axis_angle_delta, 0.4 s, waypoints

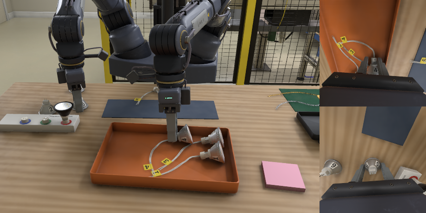R 583 -168 12, 0 0 -100, 86 51 0, 48. L 713 136 30, 17 9 -98, -98 -7 -18, 27. Camera 1336 219 450, -86 -16 -48, -18 98 0

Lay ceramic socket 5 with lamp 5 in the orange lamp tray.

right position: -0.1 0.3 2.4; rotation: 0.92 0.39 0.01 2.0; gripper: 3.9
left position: -0.3 -0.2 2.8; rotation: -0.07 0.26 0.96 0.3
